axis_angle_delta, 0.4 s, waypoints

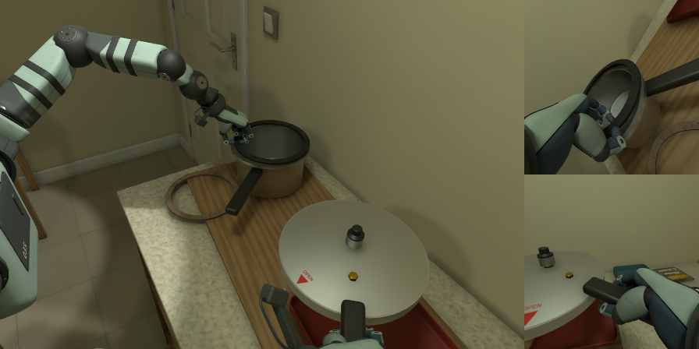R 536 -420 241, 40 60 -70, 85 -53 4, 6, tips 13 29 104, 18 55 105, 4 40 102, -10 47 103. L 622 188 152, 0 -2 -100, -98 21 0, 5, tips 14 -27 90, 15 -49 92, 6 -38 52, -8 -36 47. Base. Camera 324 -600 712, 33 71 -62, 90 -43 0

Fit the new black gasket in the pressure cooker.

right position: 0.0 0.0 0.2; rotation: 0.78 -0.62 0.00 1.0; gripper: 0.0; thumb: 0.2 1.6 -0.5; index: 0.0 -1.4 -0.4; middle: 0.0 -0.1 -0.1; ring: 0.0 0.0 0.0
left position: 0.1 0.5 -0.2; rotation: -0.78 -0.62 -0.01 1.0; gripper: 0.0; thumb: 0.2 -1.6 -0.8; index: 0.5 1.8 -1.5; middle: 0.0 0.0 0.0; ring: 0.0 0.1 0.1
base: 0.0 0.0 0.0
